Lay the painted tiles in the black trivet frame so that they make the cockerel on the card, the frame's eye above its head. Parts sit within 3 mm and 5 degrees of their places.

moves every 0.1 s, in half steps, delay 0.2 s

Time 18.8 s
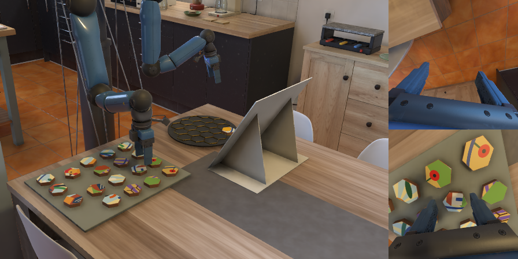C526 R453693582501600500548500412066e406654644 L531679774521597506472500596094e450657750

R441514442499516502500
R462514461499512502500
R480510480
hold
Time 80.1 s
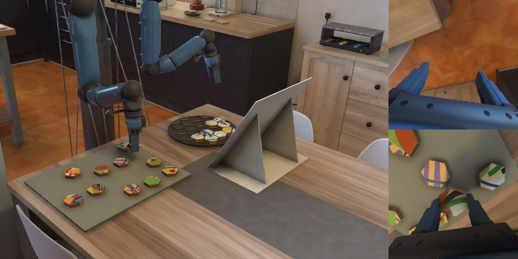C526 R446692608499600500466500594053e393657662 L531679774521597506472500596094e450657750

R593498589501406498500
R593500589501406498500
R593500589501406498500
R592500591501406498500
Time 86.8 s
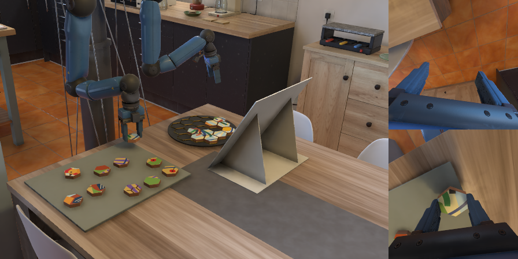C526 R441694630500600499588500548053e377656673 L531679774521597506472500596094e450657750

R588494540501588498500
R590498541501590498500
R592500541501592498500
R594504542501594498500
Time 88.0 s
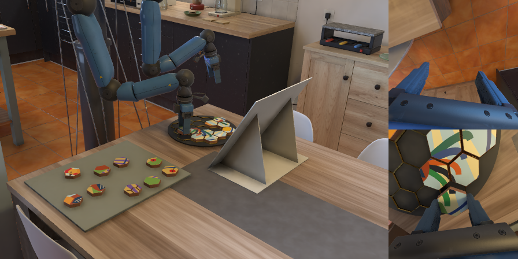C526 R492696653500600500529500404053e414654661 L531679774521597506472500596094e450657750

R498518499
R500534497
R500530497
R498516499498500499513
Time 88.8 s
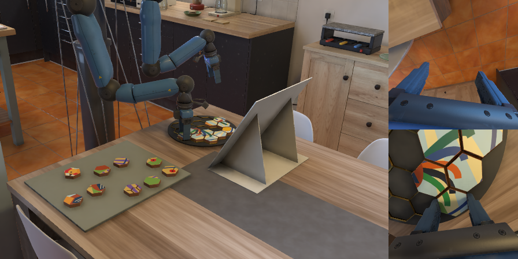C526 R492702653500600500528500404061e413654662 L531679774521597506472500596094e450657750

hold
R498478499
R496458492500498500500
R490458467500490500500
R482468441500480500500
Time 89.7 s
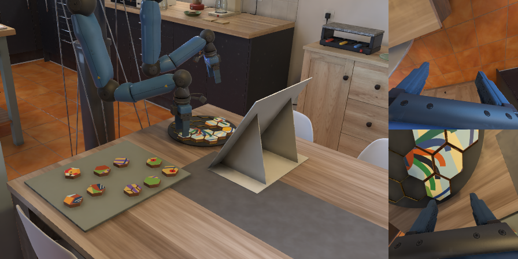C526 R489693641501600500542500409066e413654659 L531679774521597506472500596094e450657750

R463500378500458500500
R463500378499460502500
R464500376497460500500
R464502376497458500500
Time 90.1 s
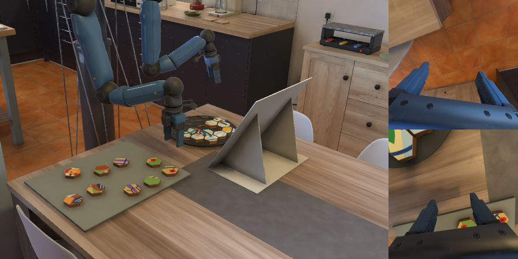C526 R481692614501600501567500426066e413654652 L531679774521597506472500596094e450657750

R464502376497458500500
R463504378499458502500
R465506385499460502500
R469510396497466500500
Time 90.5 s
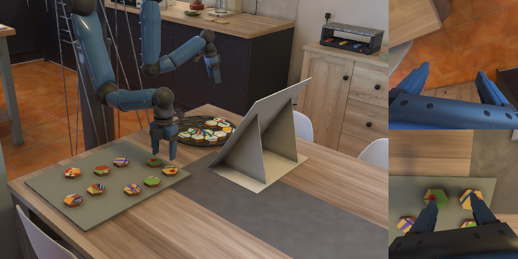C526 R473693588501600501587500451066e415651641 L531679774521597506472500596094e450657750

R478514420497474500500
R485514448498482499500
R494508475
R499502492499498502500
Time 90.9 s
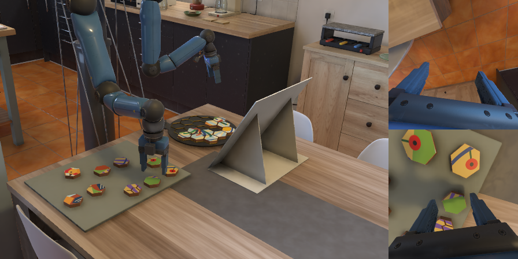C526 R466695566500600501597500474066e418646629 L531679774521597506472500596094e450657750

hold
R502500501
hold
hold
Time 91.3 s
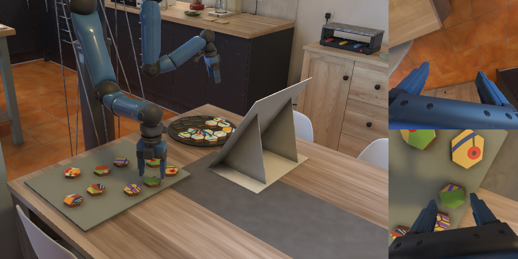C526 R465696562500600500598500478066e418645626 L531679774521597506472500596094e450657750

R499518502500502500500
R498534503500504500500
R498530503500504500500
R500518500498502499480
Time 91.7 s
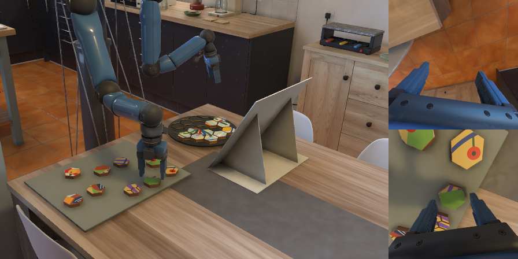C526 R465698562500600500597500478066e418645627 L531679774521597506472500596094e450657750

R500510500
hold
R500500500
R500500500
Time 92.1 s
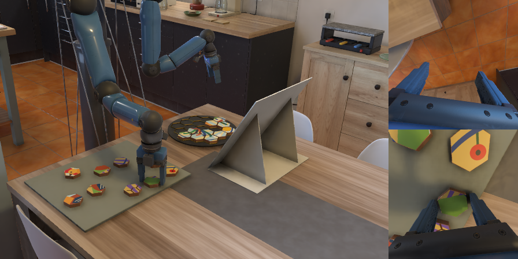C526 R465703563500600500597500476066e418645627 L531679774521597506472500596094e450657750

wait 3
R500500500500500500490
hold
hold
R500478503
R502458507500498500500
R511458529500494500500
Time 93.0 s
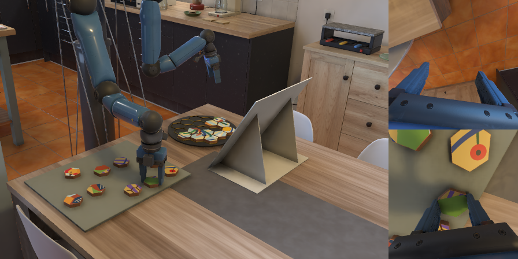C526 R465703563500600500597500476053e418645627 L531679774521597506472500596094e450657750

R522468557502488501500
R531478584502482501500
R540484602500478500500
R543490611501476498500
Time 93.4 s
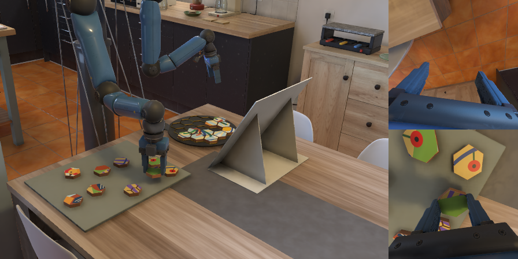C526 R467695569500600500598500481053e418647631 L531679774521597506472500596094e450657750

R545492613503474500500
R543496614502474501500
R545498615500474500500
R545500615501474498500
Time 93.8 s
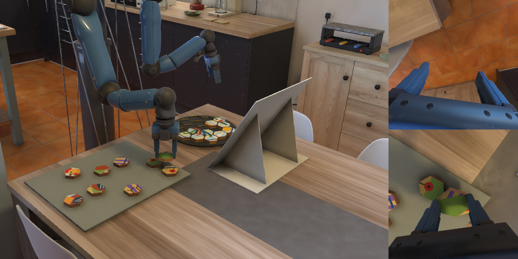C526 R477692593500600500600500499053e417651643 L531679774521597506472500596094e450657750

R545500615501474498500
R545500615503474500500
R548500615502476501500
R548498615500476500500
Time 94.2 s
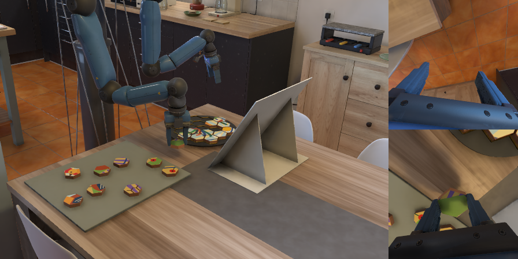C526 R486692618500600499598500518053e416653652 L531679774521597506472500596094e450657750

R545498615501474498500
R545500615501474498500
R548500615501474498500
R548500615503474500500
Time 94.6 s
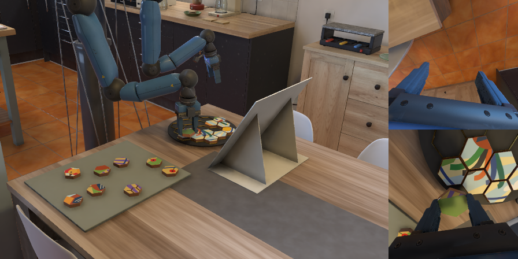C526 R496692643500600499593500537053e420652658 L531679774521597506472500596094e450657750

R546500614502474501500
R548502615500474500500
R546504614501476498500
R543506609501476498500
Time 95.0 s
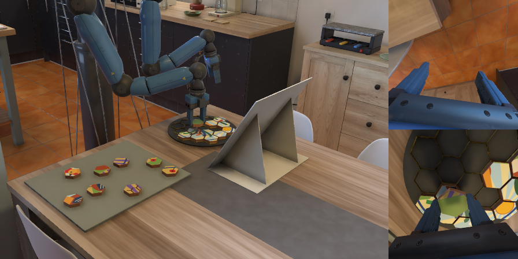C526 R506692669500600500584501555053e428649665 L531679774521597506472500596094e450657750

R538510598501478498500
R531512574501484498500
R521514549501490498500
R510508523
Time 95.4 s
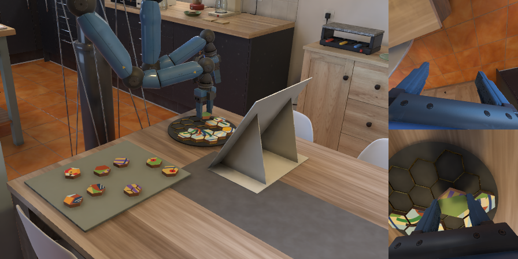C526 R515694692500600499573501569053e438644675 L531679774521597506472500596094e450657750

R504502505
hold
hold
R500498500500498500500
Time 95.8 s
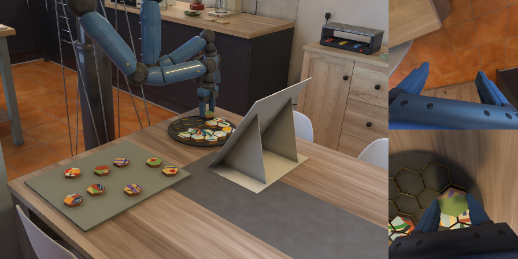C526 R518696699501600500570500572053e441641678 L531679774521597506472500596094e450657750

hold
R500508500
R503526500500502500500
R503530500
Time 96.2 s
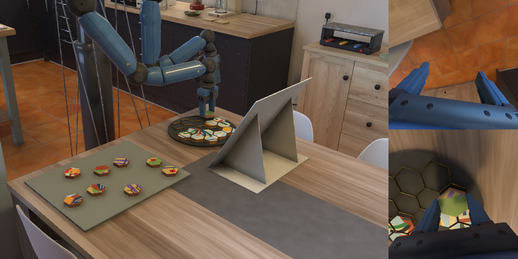C526 R518696699501600500569500572053e441641678 L531679774521597506472500596094e450657750

R503522500
R500512500500500500513
hold
hold
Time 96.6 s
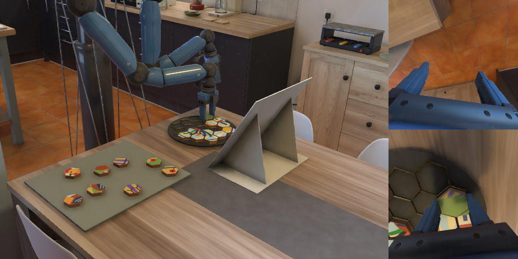C526 R519702699500600500570500572053e441641678 L531679774521597506472500596094e450657750

hold
hold
hold
hold
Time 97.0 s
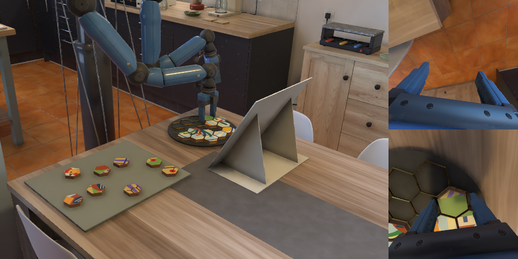C526 R518702699500600500570500572066e441641678 L531679774521597506472500596094e450657750

hold
R498478499
R495458494500502500500
R481458475500512500500
R461468455500522500500
R443480433500532500500
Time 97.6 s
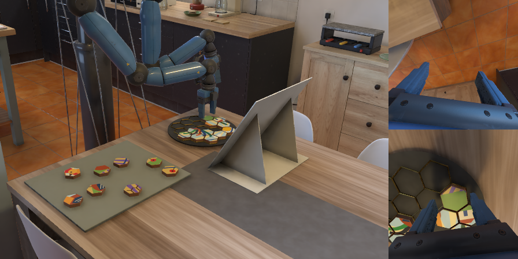C526 R518696698500600500571500571066e441641677 L531679774521597506472500596094e450657750

R432488418500538500500
R425494410502542501500
R422500407502544501500
R421502406499546502500
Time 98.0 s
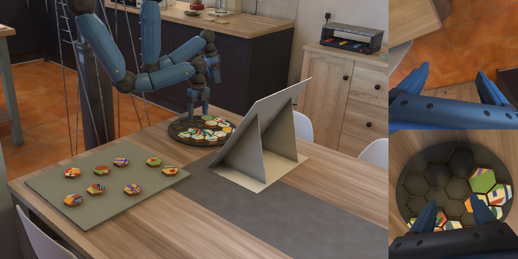C526 R505692682501600500586499551066e429649671 L531679774521597506472500596094e450657750

R422502407499546502500
R422502407499544502500
R421502406499544502500
R421500406499544502500
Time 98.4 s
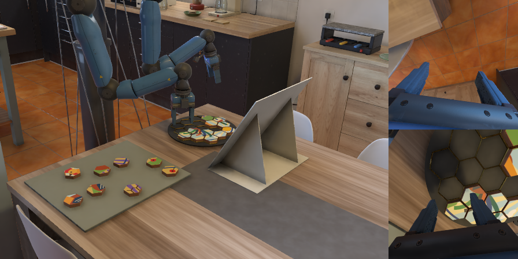C526 R488692662501600501598499519066e412655664 L531679774521597506472500596094e450657750

R421500406499544502500
R421502406499546502500
R421502406499546502500
R424502406497544500500
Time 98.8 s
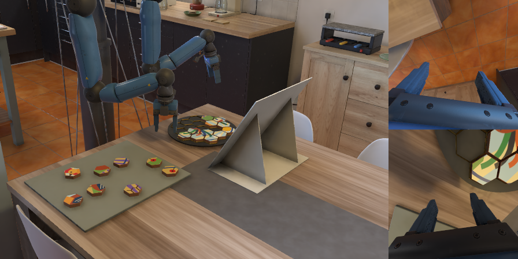C526 R470692642501600501599500486066e398657662 L531679774521597506472500596094e450657750

R424502406497544500500
R421500406499544502500
R421500406499544502500
R422502405499546502500
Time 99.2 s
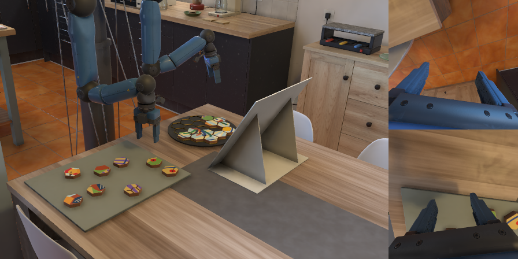C526 R453693621501600501589500454066e390657664 L531679774521597506472500596094e450657750

R422502405499546502500
R422502405499544502500
R422504405499544502500
R425508410498542503500
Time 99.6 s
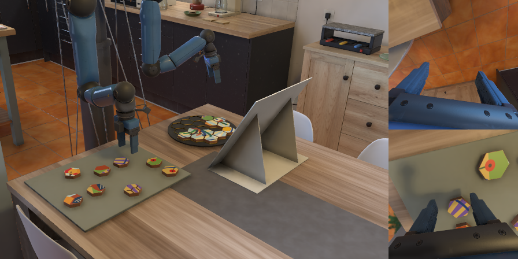C526 R436693601501600501568500427066e391657664 L531679774521597506472500596094e450657750

R431512419498538503500
R449514438499528502500
R466516459499520502500
R481510478
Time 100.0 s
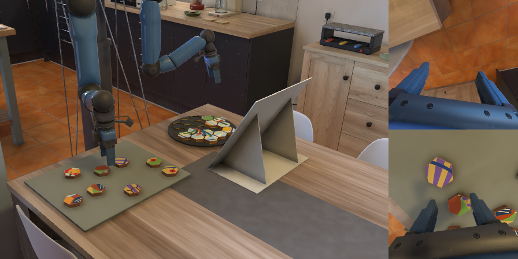C526 R421695583501600501544501410066e394657656 L531679774521597506472500596094e450657750

hold
hold
hold
R500518500498502499500
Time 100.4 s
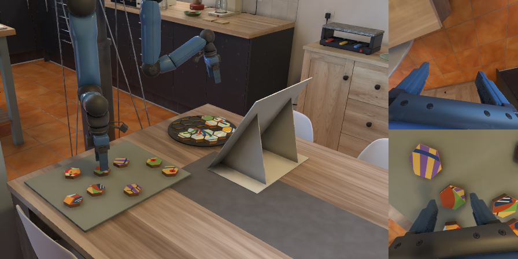C526 R418696579500600501538500408066e395656653 L531679774521597506472500596094e450657750

R499534502
R498530503500502500500
R499518502500502500480
R500510500
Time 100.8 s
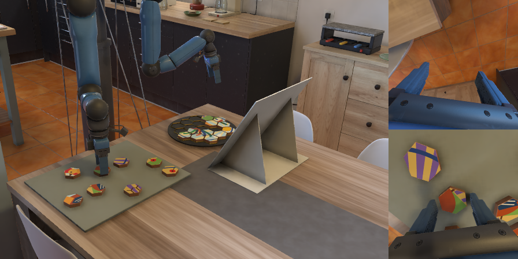C526 R418701580501600500537500407066e394657654 L531679774521597506472500596094e450657750

R500506500
hold
hold
hold
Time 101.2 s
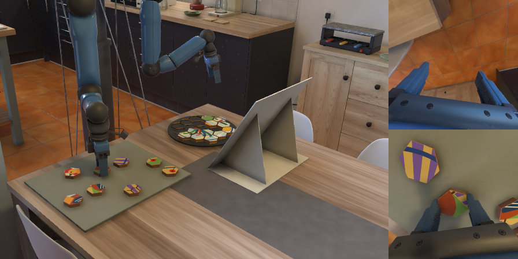C526 R418703580501600500537500407053e394657655 L531679774521597506472500596094e450657750

hold
R500478503500498500490
R505458506500494500500
R520456523500482500500
R537466544500464500500
R556478565500448500500
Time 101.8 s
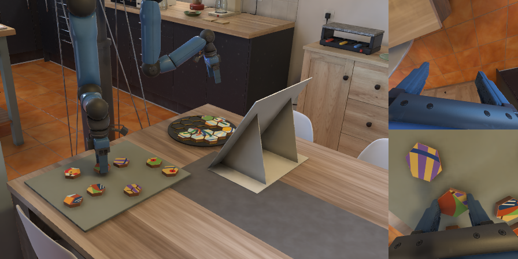C526 R418699580501600500539500408053e394657655 L531679774521597506472500596094e450657750

R567486580500436500500
R573490589500428500500
R576492591501426498500
R578496593503426500500
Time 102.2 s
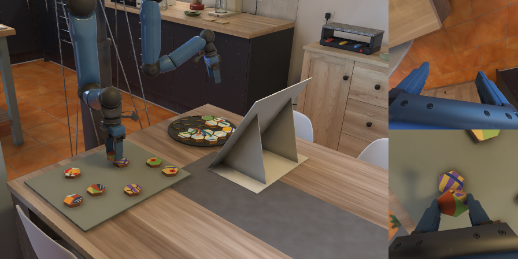C526 R429693594500600499569500428053e393657661 L531679774521597506472500596094e450657750

R578500593503426500500
R578500593501426498500
R578498593501426498500
R578498593501426498500
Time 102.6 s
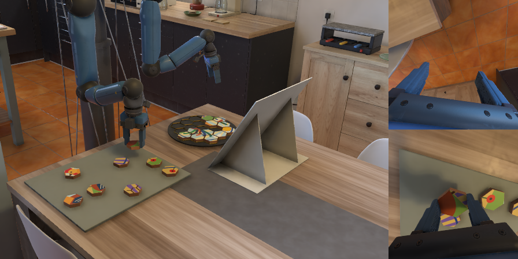C526 R446692614499600500597501476053e390657665 L531679774521597506472500596094e450657750

R579500591501426498500
R579500591501426498500
R578498593503426500500
R579498591503424500500
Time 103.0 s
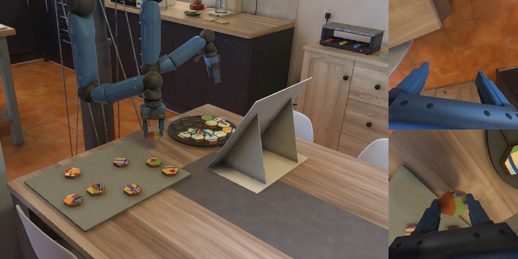C526 R463692634500600499595500532053e392657663 L531679774521597506472500596094e450657750

R579500591501424498500
R578500593501426498500
R579500594501426498500
R580502592501426498500
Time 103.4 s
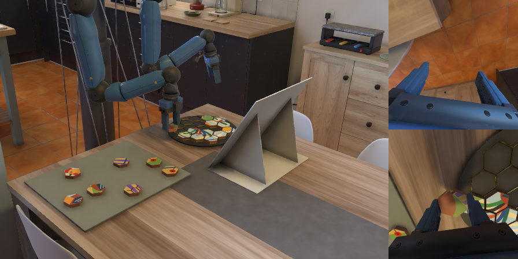C526 R479692654500600499562501578053e403656663 L531679774521597506472500596094e450657750

R579504591501426498500
R574506587501430498500
R566510578501438498500
R550512559500452500500
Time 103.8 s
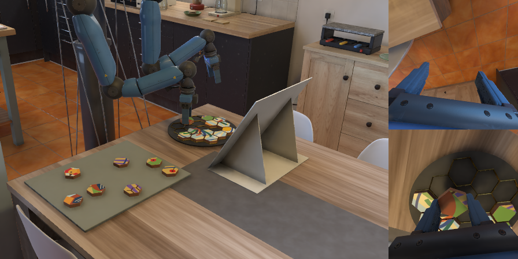C526 R496693674500600500511500599053e419653667 L531679774521597506472500596094e450657750

R534514538500468500500
R518508519501484498500
hold
hold
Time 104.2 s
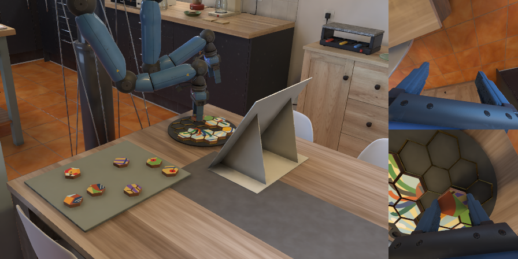C526 R507696688500600499474501597053e430648672 L531679774521597506472500596094e450657750

hold
R501518498
R501534496
R501530496
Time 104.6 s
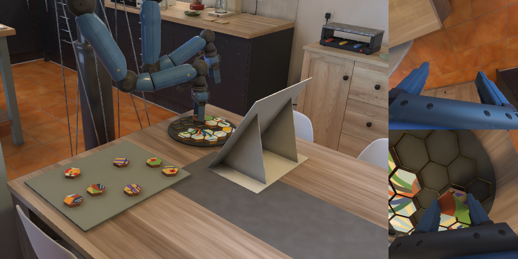C526 R508696688501600500472500596053e430648672 L531679774521597506472500596094e450657750

R500518500500500500513
hold
hold
hold
